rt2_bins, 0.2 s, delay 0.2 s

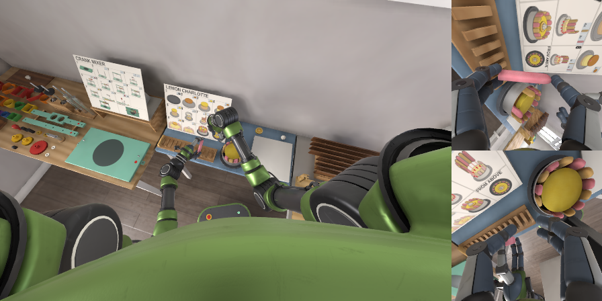R 525 -20 194, -1 -1 -100, -77 -64 1, 32, tips 0 -25 145, 12 24 146, -12 24 147. L 513 87 119, 60 -53 -61, 48 -38 79, 79, tips 0 49 145, 12 -48 146, -12 -47 146. Base. Camera 93 -7 933, 41 -6 -91, -14 -99 0

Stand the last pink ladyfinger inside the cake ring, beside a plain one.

0 128 128 128 128 128 128 190 128 128 128 128 128 128 128 128 128 131 108 137 106 106 122 125 128 128 128 128 128 128 128 128 128 128 128 128
